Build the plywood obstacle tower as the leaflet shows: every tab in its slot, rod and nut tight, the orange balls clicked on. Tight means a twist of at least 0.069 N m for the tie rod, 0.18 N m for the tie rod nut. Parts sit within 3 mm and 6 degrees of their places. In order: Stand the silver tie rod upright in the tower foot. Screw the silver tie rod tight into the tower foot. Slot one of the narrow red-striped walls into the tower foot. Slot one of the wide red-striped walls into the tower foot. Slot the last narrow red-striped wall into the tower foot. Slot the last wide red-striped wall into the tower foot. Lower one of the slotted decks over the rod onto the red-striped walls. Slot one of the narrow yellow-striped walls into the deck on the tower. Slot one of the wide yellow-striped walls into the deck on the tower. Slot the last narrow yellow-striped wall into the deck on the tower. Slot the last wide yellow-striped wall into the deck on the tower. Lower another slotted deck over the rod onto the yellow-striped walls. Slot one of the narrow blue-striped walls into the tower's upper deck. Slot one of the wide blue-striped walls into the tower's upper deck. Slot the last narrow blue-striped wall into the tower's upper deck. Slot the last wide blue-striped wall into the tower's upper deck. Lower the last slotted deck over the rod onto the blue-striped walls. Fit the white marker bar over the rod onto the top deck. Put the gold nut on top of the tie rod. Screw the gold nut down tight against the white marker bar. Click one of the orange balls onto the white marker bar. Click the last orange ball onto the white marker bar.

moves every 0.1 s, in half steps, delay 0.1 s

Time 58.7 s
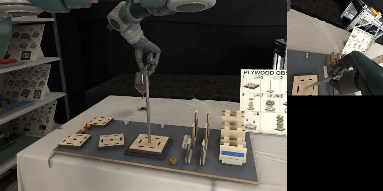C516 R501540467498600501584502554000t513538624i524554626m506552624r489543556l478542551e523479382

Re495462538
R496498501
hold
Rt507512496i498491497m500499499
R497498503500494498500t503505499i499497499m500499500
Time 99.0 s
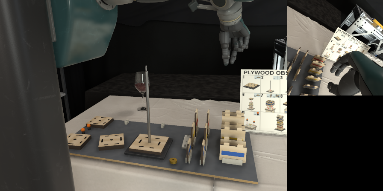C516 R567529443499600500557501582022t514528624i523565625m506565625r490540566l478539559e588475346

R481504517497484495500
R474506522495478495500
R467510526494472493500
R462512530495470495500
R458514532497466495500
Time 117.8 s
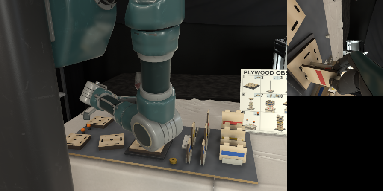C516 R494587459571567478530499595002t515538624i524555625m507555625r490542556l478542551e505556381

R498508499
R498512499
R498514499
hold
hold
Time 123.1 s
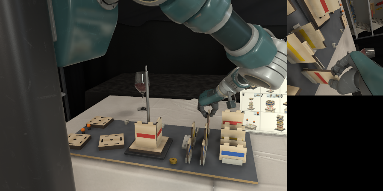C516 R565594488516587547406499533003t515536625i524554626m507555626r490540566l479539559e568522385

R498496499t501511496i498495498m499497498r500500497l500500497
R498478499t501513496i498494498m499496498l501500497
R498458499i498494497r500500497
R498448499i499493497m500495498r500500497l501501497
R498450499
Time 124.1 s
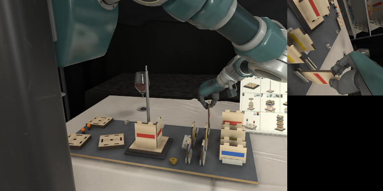C516 R565583488516587547406499533002t515537624i524553626m506554625r490541558l479540553e572518382

R498412499
R500386498
R493392497t502512496r499501499l500501499
R478396501
R455408502
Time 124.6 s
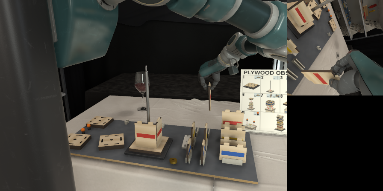C516 R564558488516586548406500533001t515537624i525553626m506554625r490542556l478542551e579506379

R427436503
R404468504e499492513
R390490505500502502500e494498518
R390496503502502501500
R390498503
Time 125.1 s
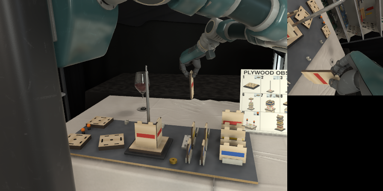C516 R543549489516587547406499534001t515537624i525553626m506554625r490542556l478542551e579504381

R390498503
R390498503502500501500
R390498503
R389500501
R390500503502500501500
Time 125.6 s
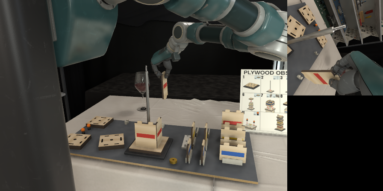C516 R515549490516586549406498534001t515537624i525553626m506554625r490542556l478542551e574508390

R390500503
R390500503
R389498501502502500500
R393502499502502501500
R407514481e457528527
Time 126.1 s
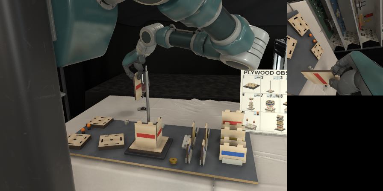C516 R484549492515585550406496535001t515537624i525553626m506554625r490542556l478542551e559516405

R433528458502502501500
R486536440
R535544430502500501500
R562552432502500501500
R561562438
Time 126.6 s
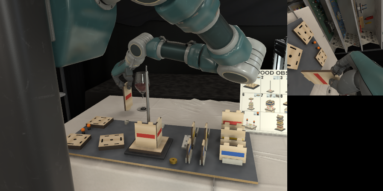C516 R483559477515584551407494536001t515537624i525553626m506554625r490542556l478542551e563523394

R545576455
R528592469500500500500
R513602485
R505598495
R498562499
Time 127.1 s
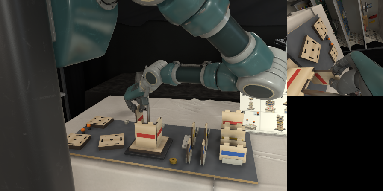C516 R491583470514585551407494536001t515537624i525553626m506554625r490542556l478542551e564529381

R498522499
R498500499
Rt503512496i497492497r500501500
hold
R495502495
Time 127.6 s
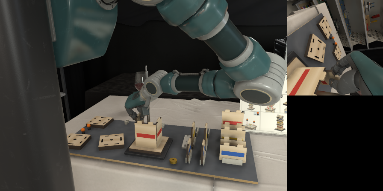C516 R491586470514584552407494536001t515537624i524553626m506554625r490542556l478542551e563530381

R494504493
R494504493
R497504497
R498506499
R498510499
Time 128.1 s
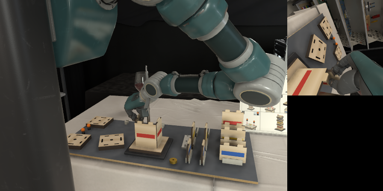C516 R490587469514584552407494536001t515537624i523553626m506554625r490543556l478542551e563531380

R498512499
R498514499
R500514498i499493498m499494497
hold
Rt501512496
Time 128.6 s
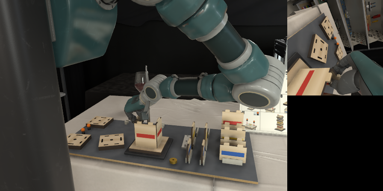C516 R490589469514584552407494536001t516537624i524553626m506554625r490543556l478542551e562532380

hold
hold
R498496500
R498492500500498500500
R498492500
R498494500498498500500
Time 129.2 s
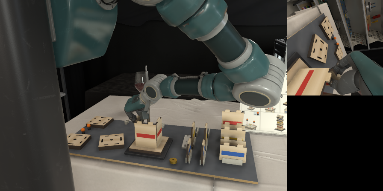C516 R490588470514584552407494535001t516537624i524553626m506554625r490543556l478542551e563531380

Rt500512496i498493497m500495497
hold
hold
hold
R496498499498498500500
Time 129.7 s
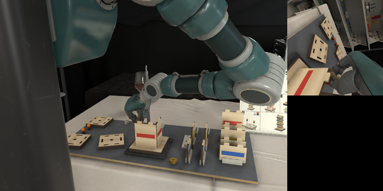C516 R490588470513585551407494535001t516537624i524553626m506554625r490543556l478542551e563530381

R496498501496498501500
R496500501
R498504499
R498506499
R498508499
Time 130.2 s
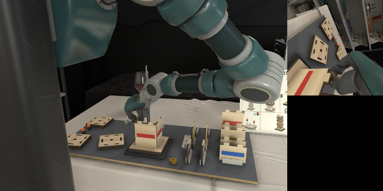C516 R490589470512586549406494534001t516537624i524553626m506554625r490543556l478542551e563529382

R498508499
R498506499
R498504499t499511496m500495498
hold
hold
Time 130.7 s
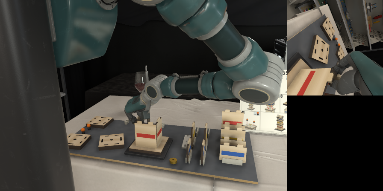C516 R490590470512586549406494534001t515537624i523553626m507554625r490543556l478542551e563530382

hold
R498502499
R498504499
R498506499500502500500
R498506499
R498504499
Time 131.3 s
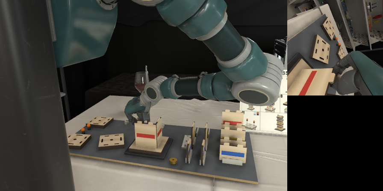C516 R490591470513586549407494535001t515537624i523553626m507554625r490543556l478542551e562531382

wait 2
Rt500506499i499497499m500498499
R498500499t501500500i500499500m500499500
R498496499t500499500i500501500m500501500
R497488497t500499500i500502500m500502500
R496464493t500499500i500503500m500503500
R494438485502502500500t500498500i500503500m500503500
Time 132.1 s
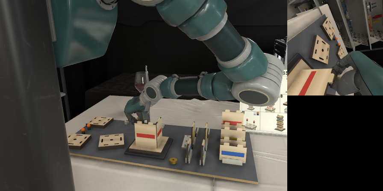C516 R490590469513586549407494535005t514535624i523554626m507556625r490543556l478542551e562531382

R493432471500506500500t500493500i500510500m500508500r500499502l500499503
R493444454500510500500t501495500r500498506
R498466429500520498500r500499505l501498506
R501486407498530499500i500502500r500499503l500499503
R513496408498538499500r500500502
